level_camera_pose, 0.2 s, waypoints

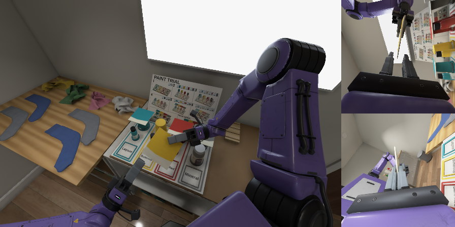R 0 441 296, -94 -4 -33, -22 81 54, 6. L -110 464 214, 56 -35 75, -22 81 54, 26. Base. Camera 683, 0 70 71, 100 0 0
R500610324406496467478581554006 L472616303556465575478581554026 B500500500

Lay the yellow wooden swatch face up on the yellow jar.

R500610324406496467477581554000 L473615305
